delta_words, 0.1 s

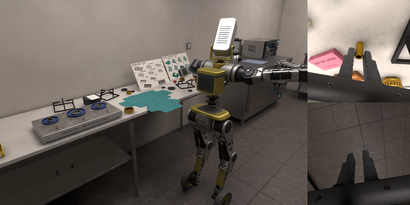R 888 542 1482, 0 100 1, -65 -1 76, 16. L 460 669 2260, -1 91 41, -100 -1 -2, 18. Base. Camera 702, -1 37 93, 100 3 0

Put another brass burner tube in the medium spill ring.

R right 0 L right 0 close 18 B500500500
